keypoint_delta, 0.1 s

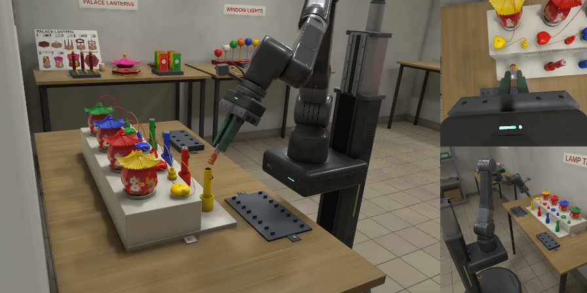R 16 288 809, -45 87 -23, -46 0 89, 13. Base. Camera 460, 2 34 94, 100 -5 0

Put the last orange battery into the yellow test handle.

R499504499496500503500499495
